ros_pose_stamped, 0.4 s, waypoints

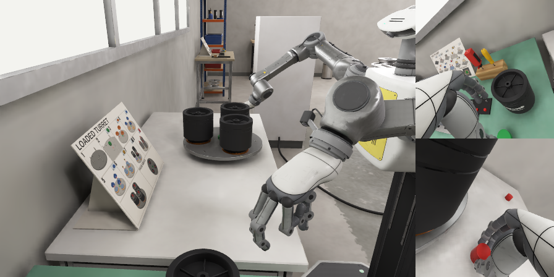R 525 -536 25, 0 0 -100, 95 -31 0, 24, tips 15 31 133, 25 71 135, 6 70 135, -11 44 66. L 502 549 235, 0 0 -100, -84 -54 0, 71, tips 12 -8 134, 26 -94 135, 7 -94 136, -11 -44 71. Base. Camera 601 964 568, 6 -92 -38, -100 -6 0
right_pose: {position: {x: 0.5253, y: -0.5362, z: 0.0255}, orientation: {x: -0.810, y: -0.586, z: -0.001, w: 0.001}}
right_gripper: {position: 0.0236}
right_thumb: {thumb_x: 0.0154, thumb_y: 0.0307, thumb_z: 0.1333}
right_index: {index_x: 0.0255, index_y: 0.0707, index_z: 0.1353}
right_middle: {middle_x: 0.0063, middle_y: 0.0703, middle_z: 0.1345}
right_ring: {ring_x: -0.0109, ring_y: 0.0438, ring_z: 0.0664}
left_pose: {position: {x: 0.5019, y: 0.5488, z: 0.2351}, orientation: {x: -0.878, y: 0.478, z: 0.001, w: 0.001}}
left_gripper: {position: 0.0706}
left_thumb: {thumb_x: 0.0115, thumb_y: -0.0075, thumb_z: 0.1339}
left_index: {index_x: 0.0260, index_y: -0.0943, index_z: 0.1351}
left_middle: {middle_x: 0.0069, middle_y: -0.0943, middle_z: 0.1356}
left_ring: {ring_x: -0.0107, ring_y: -0.0439, ring_z: 0.0708}
base: {forward: 0.0000, left: 0.0000, turn_left: 0.000}

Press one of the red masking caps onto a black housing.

right_pose: {position: {x: 0.5254, y: -0.5363, z: 0.0406}, orientation: {x: -0.810, y: -0.586, z: 0.000, w: 0.002}}
right_gripper: {position: 0.0089}
right_thumb: {thumb_x: 0.0184, thumb_y: 0.0637, thumb_z: 0.1199}
right_index: {index_x: 0.0228, index_y: 0.0522, index_z: 0.1292}
right_middle: {middle_x: 0.0057, middle_y: 0.0538, middle_z: 0.1276}
right_ring: {ring_x: -0.0110, ring_y: 0.0449, ring_z: 0.0615}
left_pose: {position: {x: 0.5020, y: 0.5487, z: 0.2352}, orientation: {x: -0.878, y: 0.478, z: 0.001, w: 0.001}}
left_gripper: {position: 0.0709}
left_thumb: {thumb_x: 0.0114, thumb_y: -0.0076, thumb_z: 0.1338}
left_index: {index_x: 0.0260, index_y: -0.0945, index_z: 0.1351}
left_middle: {middle_x: 0.0069, middle_y: -0.0944, middle_z: 0.1355}
left_ring: {ring_x: -0.0107, ring_y: -0.0440, ring_z: 0.0702}
base: {forward: 0.0001, left: -0.0001, turn_left: 0.000}
